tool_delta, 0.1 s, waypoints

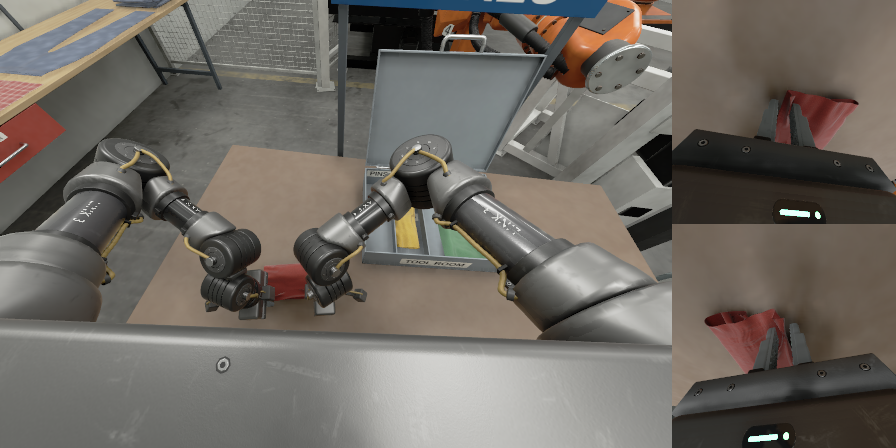R -45 652 169, -15 98 13, 7 14 -99, 18. L -185 652 161, 12 98 14, -7 -13 99, 18. Base. Head 2 58. Camera 1492, 0 85 53, 100 0 0

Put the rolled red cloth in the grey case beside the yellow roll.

R501499493500500501500 L499500493 B500500500 E501500
